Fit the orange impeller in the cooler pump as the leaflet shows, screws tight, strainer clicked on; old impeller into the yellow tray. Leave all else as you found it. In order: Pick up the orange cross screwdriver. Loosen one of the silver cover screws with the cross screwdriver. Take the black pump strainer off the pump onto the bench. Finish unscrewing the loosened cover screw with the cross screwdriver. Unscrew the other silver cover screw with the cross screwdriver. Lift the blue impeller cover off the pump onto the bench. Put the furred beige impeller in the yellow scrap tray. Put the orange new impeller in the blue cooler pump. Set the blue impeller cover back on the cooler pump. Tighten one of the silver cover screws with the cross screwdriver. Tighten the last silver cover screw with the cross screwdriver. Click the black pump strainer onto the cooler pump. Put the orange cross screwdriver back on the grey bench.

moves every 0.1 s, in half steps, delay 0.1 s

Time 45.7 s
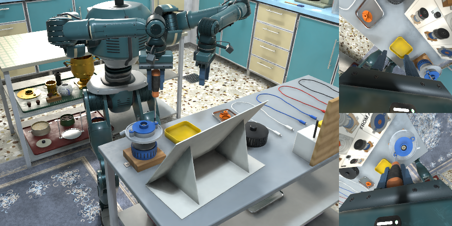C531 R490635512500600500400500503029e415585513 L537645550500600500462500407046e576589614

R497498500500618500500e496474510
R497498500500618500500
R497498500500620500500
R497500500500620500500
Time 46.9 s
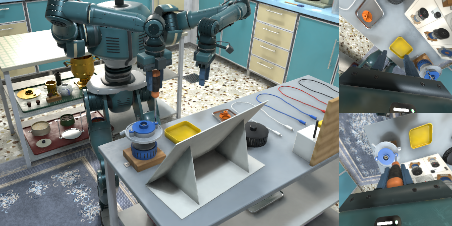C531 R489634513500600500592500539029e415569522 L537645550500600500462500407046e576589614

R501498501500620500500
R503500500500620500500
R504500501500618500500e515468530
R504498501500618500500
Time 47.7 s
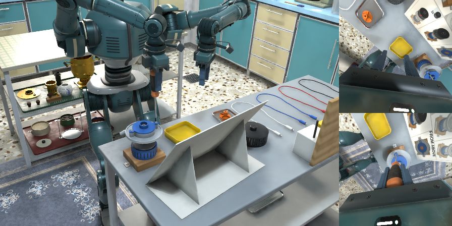C531 R490635513500600500539500408029e419559531 L537645550500600500462500407046e576588614

hold
R500498500500500500500
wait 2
R499500501
R497502503
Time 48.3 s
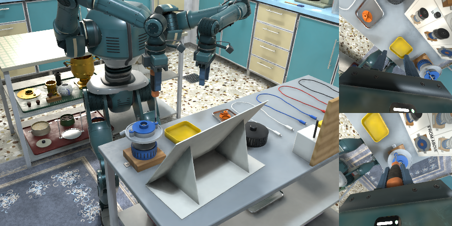C531 R490634513500600500534500406029e420558532 L537645550500600500462500407046e576588614

R499508501
R500514500500492500500
R497512500501452501500
R496506501501408501500
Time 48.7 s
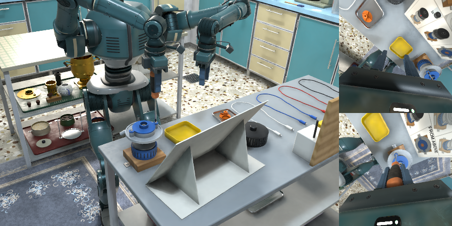C531 R490636513501600500539499408029e420558532 L537645550500600500462500407046e576588614

R496504501501386501500
R494504500501380501500
R494504500501378501500
R494504500501378501500e490528476
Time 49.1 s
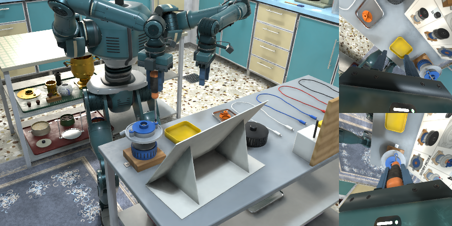C531 R489636513501600500594499465029e417564526 L537645550500600500462500407046e576588614

R496504499501380501500
R496506499501380501500
R496506499501378501500
R496506499501378501500
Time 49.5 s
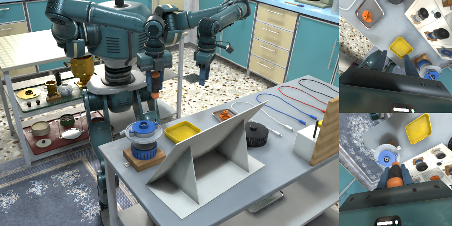C531 R489636512501600500587500549029e414569521 L537645550500600500462500407046e576589614

R499506499501378501500e497526483
R499506499501378501500
R499506499501378501500
R499506499501380501500
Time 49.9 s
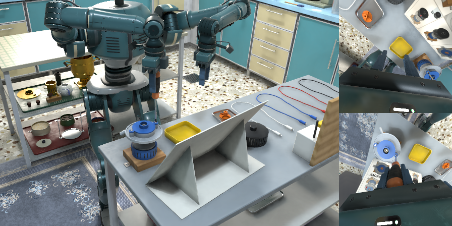C531 R489636512501600499507501600029e413576517 L537645550500600500462500407046e576588614

R500506500501380501500
R500506500503378503500e504524490
R500506500503378503500
R500506500501380504500
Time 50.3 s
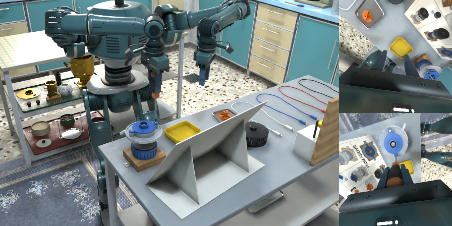C531 R490635511501600499437501577029e413580515 L537645550500600500462500407046e576588614

R501506501500380503500
R500506503503378503500
R499506501503378503500e506518494
R499506501503386503500
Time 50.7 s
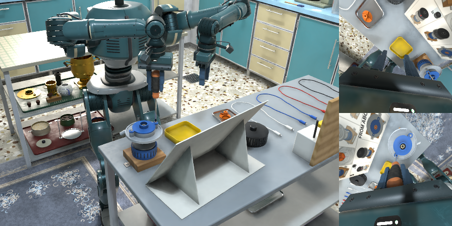C531 R490635512501600499400501502029e414585513 L537645550500600500462500407046e576588614

R497506503500428503500
R497506503500472503500
R497506500503494503500
hold
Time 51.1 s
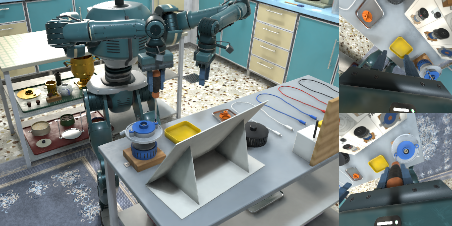C531 R490635512502600499408501460029e414587512 L537645550500600500462500407046e576588614

hold
hold
R497498503
R497492503500508503500
R496490501500548503500
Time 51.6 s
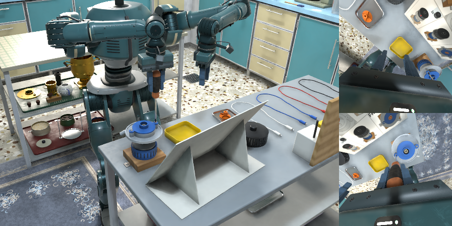C531 R490635512501600500408501462029e414586512 L537645550500600500462500407046e576589614

R497494500501592501500
R499498499500614500500
R499500499500618500500e497476508
R499498499500618500500
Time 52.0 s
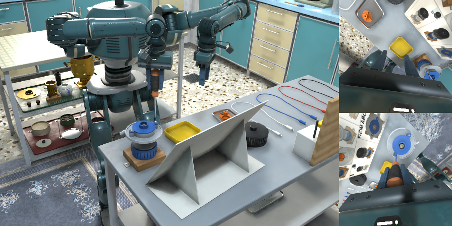C531 R490634512500600500403500524029e414584513 L537645550500600500462500407046e576588614

R497498500500620500500
R497500500500620500500
R497500500499620499500e496474513
R497500503500620500500
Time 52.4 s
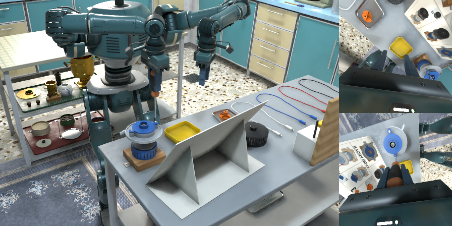C531 R489634512500600500456500590029e414580515 L537645550500600500462500407046e576588614

R497498503500618500500
R500498503500618500500
R500500503500620500500
R500500503500620500500e504468518
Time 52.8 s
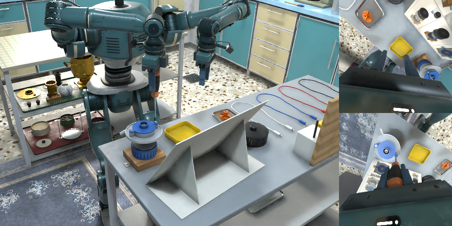C531 R489634512500600500539500592029e413575518 L537645550500600500462500407046e576589614

R500498503500620500500
R500498503500620500500
R501500501500620500500
R501500501500620500500
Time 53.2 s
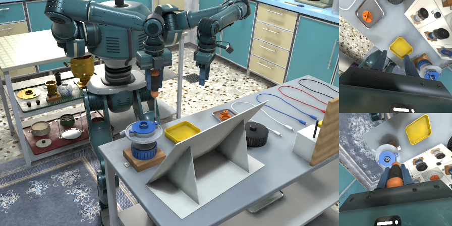C531 R489634513500600500596500529029e414569522 L537645550500600500462500407046e576588614

R503498503500618500500e514470528
R504498501500618500500
R503498500500620500500
R503500500501620501500
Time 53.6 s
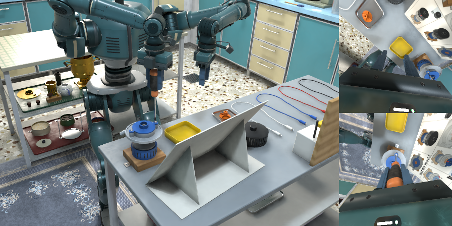C531 R489634513500600500584500446029e416563527 L537645550500600500462500407046e576589614

R503500500501612501500
R503506500500572500500
R500512500500520500500
R497512500500456500500
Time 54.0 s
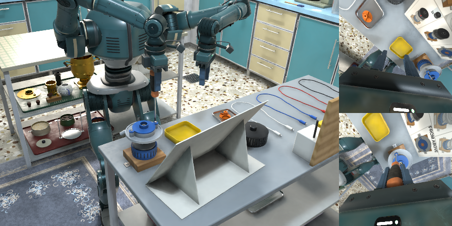C531 R490635513500600500535500406029e420559532 L537645550500600500462500407046e576588614

R497510500500406500500
R497510500500382500500e486526472
R496510499500378500500e486526472
R497510500500378500500
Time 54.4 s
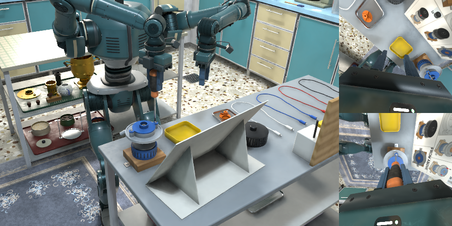C531 R489635513500600499584500446029e418562528 L537645550500600500462500407046e576589614

R497510497503378500500
R497510497503378500500
R499510499503378500500
R497510500503376500500
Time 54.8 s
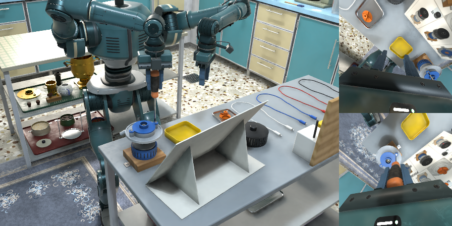C531 R489635512500600499596500529029e415567523 L537645550500600500462500407046e576588614

R499510499503376500500e493530479
R499510499504378501500
R500510500503378503500
R500510500503378503500
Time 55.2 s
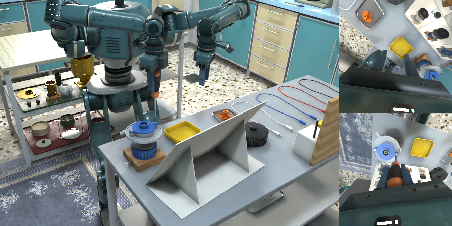C531 R489635512500600499540501592029e414573519 L537645550500600500462500407046e576589614

R499506496501378501500
R500506497501378501500e499524487
R499506499501378501500
R500506500501378501500
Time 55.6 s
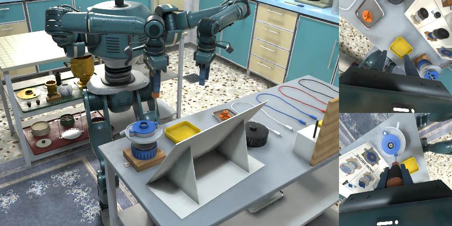C531 R489635512501600499455501589029e414579515 L537645550500600500462500407046e576588614

R500506500501378501500
R501504501503378503500e504522493
R501504501503378503500
R500504503503378503500
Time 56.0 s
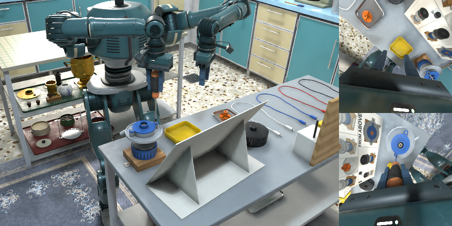C531 R490635511501600499403501523029e414583514 L537645550500600500462500407046e576588614

R499504504501388501500
R497504503501428501500
R499504501503470503500
hold
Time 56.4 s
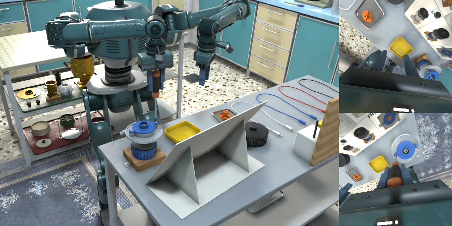C531 R490635512501600499408501460029e414587512 L537645550500600500462500407046e576589614

hold
hold
R497498503
R496492501503508503500
R496490501501548501500e500482506
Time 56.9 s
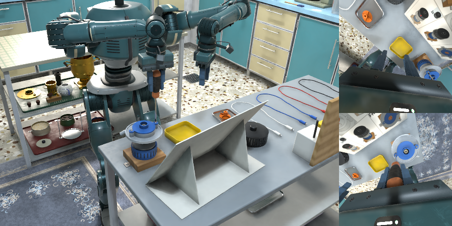C531 R490635512501600499408500461029e415587512 L537645550500600500462500407046e576589614

R496492501501592501500e499478507
R499498499500614500500e497478508
R497500497500618500500
R497498497500620500500
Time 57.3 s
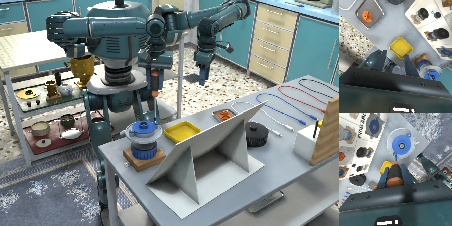C531 R490634512500600500403500524029e414583514 L537645550500600500462500407046e576588614

R497498500500620500500
R497500500500620500500
R499500501499620499500e497474511
R497500503500620500500
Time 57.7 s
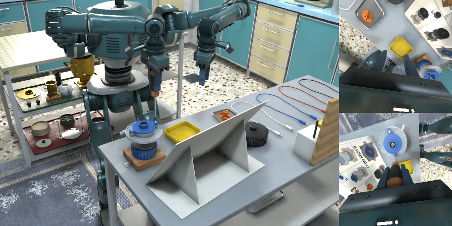C531 R489634512500600500456500590029e414580515 L537645550500600500462500407046e576589614

R497498503500620500500
R499498501500618500500
R500500503500618500500e504470518
R501500504500620500500
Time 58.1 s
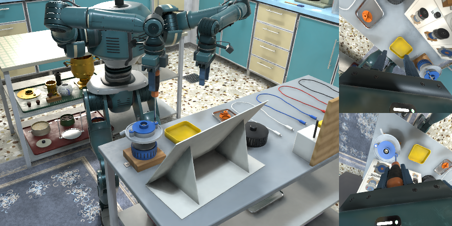C531 R489634512500600500539500592029e413575518 L537645550500600500462500407046e576589614

R500498503499620501500
R500498503500620500500
R501500501500620500500
R501500501500620500500e511470526
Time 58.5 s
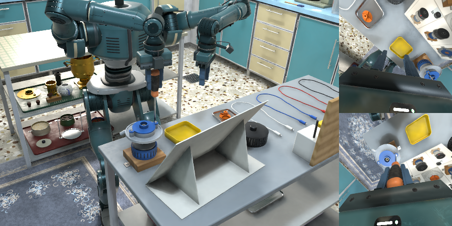C531 R489634513500600500596500529029e414569522 L537645550500600500462500407046e576589614

R504498501500620500500
R504498501500618500500
R503498500500618500500
R503500500500620500500
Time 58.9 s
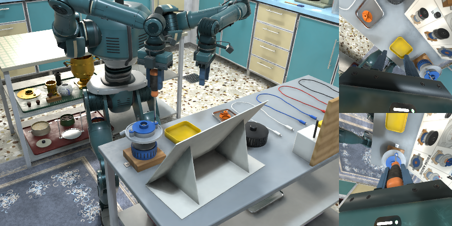C531 R489634513500600500584500446029e417563527 L537645550500600500462500407046e576589614

R503500500500612500500
R503508500500572500500
R500514500500520500500
R497512500500456500500e497508489
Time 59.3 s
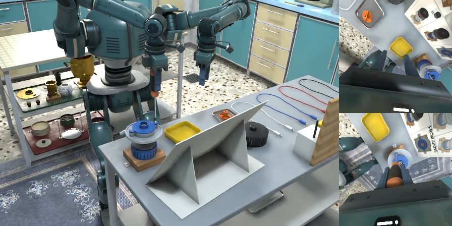C531 R490635513500600500535500406029e420559532 L537645550500600500462500407046e576589614

R497512500501406501500
R497512500501382501500
R496512499501378501500
R494512500503378500500
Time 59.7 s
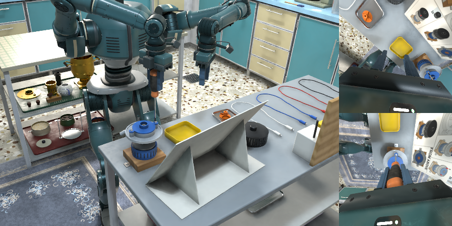C531 R490635513500600499584500446029e418561529 L537645550500600500462500407046e576588614

R496512499503378500500
R496512499501378501500e489530474
R496512499501376501500e492530477
R496512499501376501500e493532476
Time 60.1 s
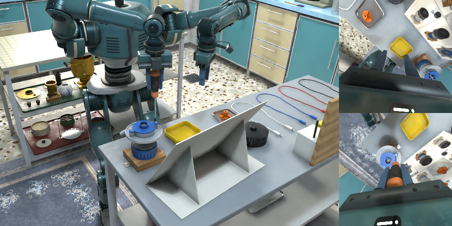C531 R489635513500600499596500529029e415567523 L537645550500600500462500407046e576589614

R497512497503378503500e494536475
R497512497503378503500e497534477
R499512499503378503500e497534480
R499512499503376503500e499534482
